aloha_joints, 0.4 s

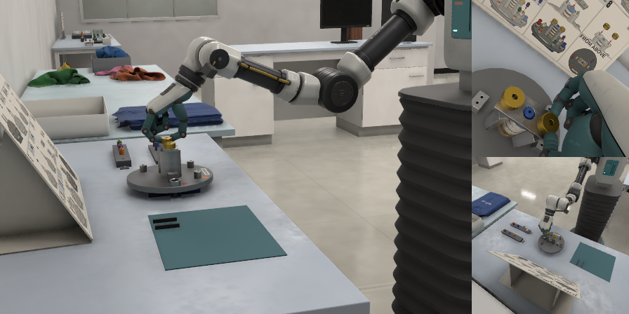R joints 46 6 70 3 -76 4, 662 -294 94, 0 0 -100, 99 -11 0, 8, tips 13 30 106, 18 63 108, 7 44 65, -10 40 58, -21 40 53. Torso joints 327. Base. Camera 1050 1013 407, -38 -89 -25, -92 40 -2
[0.798, 0.112, 1.228, 0.044, -1.334, 0.070, 0.08, 0.013, 0.030, 0.106, 0.018, 0.063, 0.108, 0.007, 0.044, 0.065, -0.010, 0.040, 0.058, -0.021, 0.040, 0.053, 0.327, 0.000, 0.000, 0.000]

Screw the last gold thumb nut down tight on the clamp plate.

[0.792, 0.092, 1.232, -0.017, -1.333, 0.135, 0.00, 0.020, 0.046, 0.098, 0.020, 0.047, 0.099, 0.007, 0.045, 0.063, -0.010, 0.042, 0.056, -0.022, 0.042, 0.051, 0.327, 0.000, 0.000, 0.000]
